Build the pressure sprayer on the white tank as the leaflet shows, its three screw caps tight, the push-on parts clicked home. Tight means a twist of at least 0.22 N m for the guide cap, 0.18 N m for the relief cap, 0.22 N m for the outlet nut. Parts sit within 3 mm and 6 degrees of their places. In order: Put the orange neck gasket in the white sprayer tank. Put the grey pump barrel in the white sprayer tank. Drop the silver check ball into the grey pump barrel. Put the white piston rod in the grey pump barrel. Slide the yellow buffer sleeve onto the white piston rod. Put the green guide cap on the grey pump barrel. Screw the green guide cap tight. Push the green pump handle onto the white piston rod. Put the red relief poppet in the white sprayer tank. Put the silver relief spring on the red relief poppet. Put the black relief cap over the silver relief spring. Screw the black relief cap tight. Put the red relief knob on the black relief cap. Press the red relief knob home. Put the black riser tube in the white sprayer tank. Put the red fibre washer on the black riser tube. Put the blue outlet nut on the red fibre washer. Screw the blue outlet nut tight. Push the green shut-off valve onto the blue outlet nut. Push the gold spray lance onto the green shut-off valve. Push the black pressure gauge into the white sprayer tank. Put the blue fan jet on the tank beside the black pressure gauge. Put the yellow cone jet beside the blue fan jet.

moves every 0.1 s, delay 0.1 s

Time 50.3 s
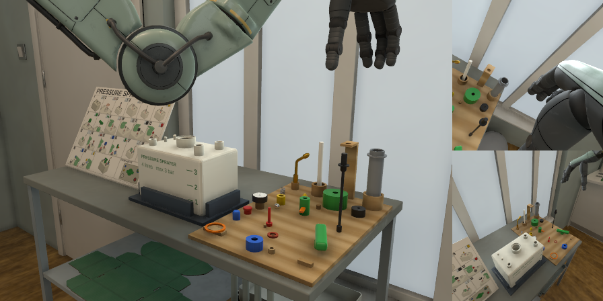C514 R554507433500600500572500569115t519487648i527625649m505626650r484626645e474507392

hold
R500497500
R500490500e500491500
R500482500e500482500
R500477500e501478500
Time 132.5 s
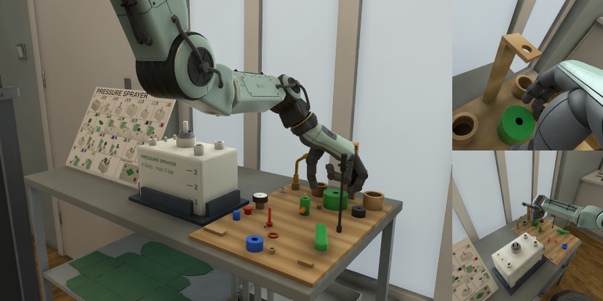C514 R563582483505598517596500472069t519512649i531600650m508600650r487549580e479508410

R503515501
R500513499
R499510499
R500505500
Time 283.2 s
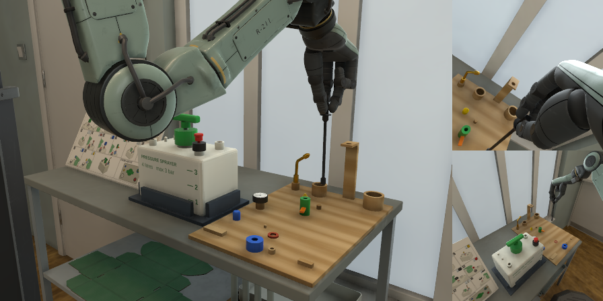C514 R547526455506600506566491575002t520547648i531569650m508566650r487549574e467518383

R471457523r500501497
R466463526
R461472530m499497499r500501497
R457483533
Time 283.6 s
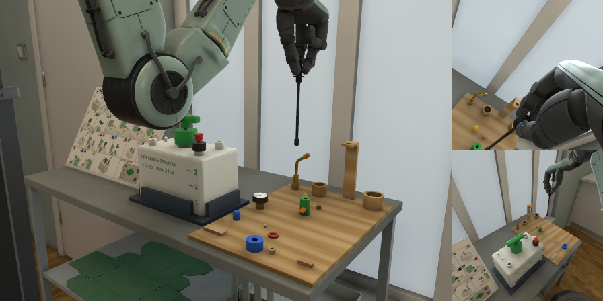C514 R533509466506600506566491575002t519547648i530569650m508566650r487550570e471516392

R455493534
R455501534t501506498r500501499
R455504534
R456506534
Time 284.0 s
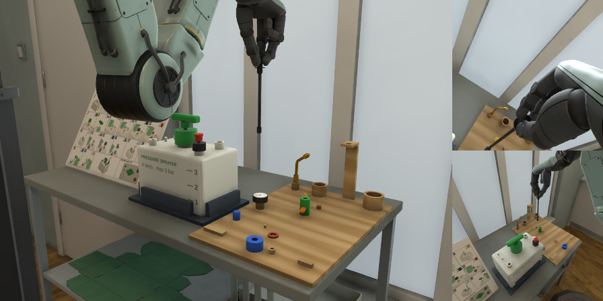C514 R514506481506600506566492575001t519547648i530569650m508565649r487551568e467515399

R457508533
R461509529
R470507523
R481504515
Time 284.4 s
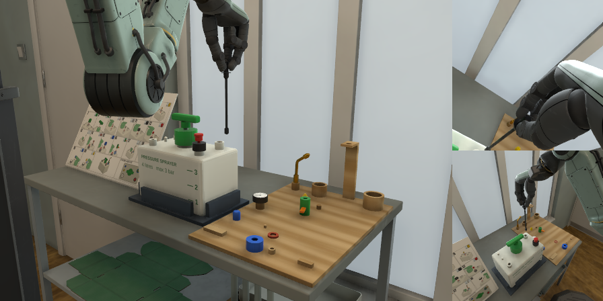C514 R496510494506600506566492575001t519547648i530569650m507565649r487551568e460514404

R492502506
hold
hold
hold
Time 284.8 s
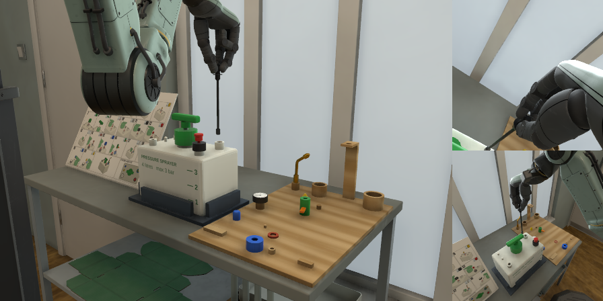C514 R492511497506600506566492575001t519547648i530569650m507565649r487551568e459514406

R500502493501500500500
R501505486502500500500
R501507485502500500500
R501506489502500500500
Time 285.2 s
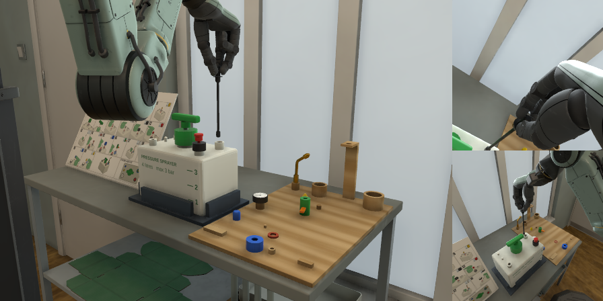C514 R492512493506600508566490575001t519547648i530569650m507565649r487551568e458515402

R501506494
R500507499
R500508501
R500507500
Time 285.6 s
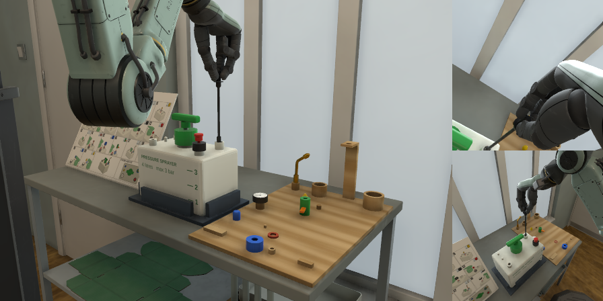C514 R493515491506599509566489574001t519547648i530569650m507565649r487551568e457516396

hold
hold
R500500500
hold
R500502500
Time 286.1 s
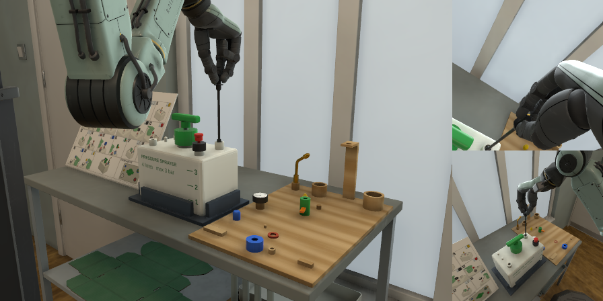C514 R493516491506599509566489574001t519547648i530569650m507565649r487551568e457517395

R500511500
R500521499
R500528499
R500530500t500506498
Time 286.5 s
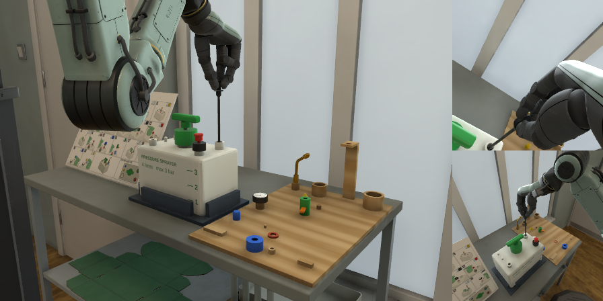C514 R493521491506599509566490575001t519547648i530569650m507565649r487551568e456517392

R500532500
R499531500
R499531500
R500531500
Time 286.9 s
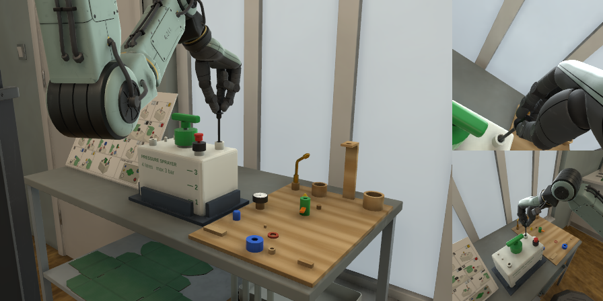C514 R492537491505599509566490574001t519547648i530569650m507565649r487551568e454519384

R500529500
R500526499
R500519499
R500512500
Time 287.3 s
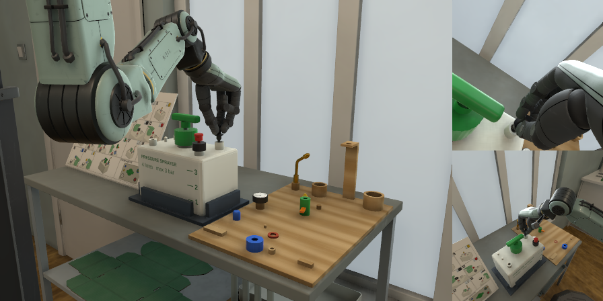C514 R492548491505599509566490574001t519547648i530568650m507565649r487551568e453519380

hold
R500501500
hold
hold
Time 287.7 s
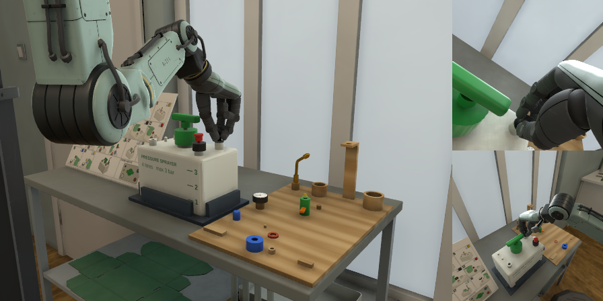C514 R493551491506599509566489574001t519547648i530568650m507565649r487551568e453519379

Rt500503499i500498499m500499499
Rt499500500i500499500m500499500
Rt500499500i500501500m500501500
Rm500501500
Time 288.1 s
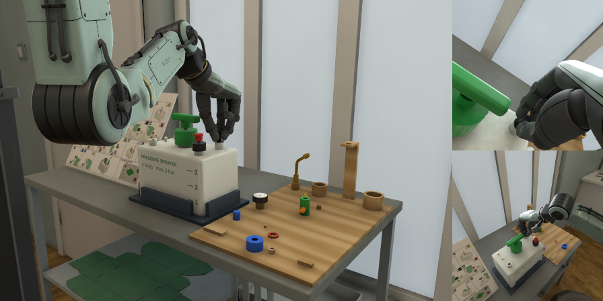C514 R493551491506599509566489574002t519546648i531569650m507565650r487551568e453519379

Rt500499500i500501500m500502500
Rt500499500i500502500m500502500
Rt500495500i500505500m500506500r500500501
Rt500494500i500507500m500509500r500498505
